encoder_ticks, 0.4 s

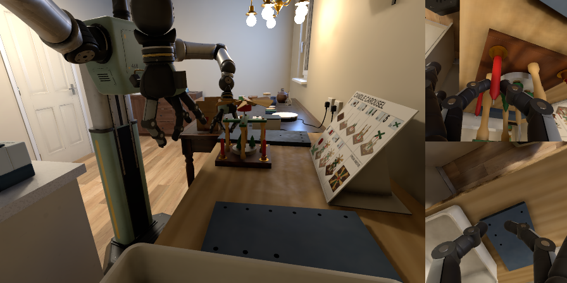R joints 122 56 -123 99 -81 17 44, 522 -383 241, 0 2 -100, 10 99 1, 23, tips 0 -21 145, 23 102 129, 0 19 147, -23 102 129. L joints 91 65 -115 127 -42 -9 -8, 439 170 100, 19 -44 -88, 89 46 -4, 9, tips 0 13 145, 23 -82 143, 0 -14 147, -23 -82 143. Torso joints 764. Base. Camera 802 -737 371, -42 85 -32, 90 43 -5
3440,2688,646,3170,1123,2240,2553,23,0,-21,145,23,102,129,0,19,147,-23,102,129,3088,2785,743,3493,1574,1950,1957,9,0,13,145,23,-82,143,0,-14,147,-23,-82,143,764,0,0,2048

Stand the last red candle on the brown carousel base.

3440,2688,646,3170,1123,2240,2553,23,0,-21,146,23,103,130,0,19,147,-23,103,130,3080,2783,741,3488,1582,1946,1950,0,0,6,143,23,-83,143,0,-3,143,-23,-82,143,764,0,0,2048
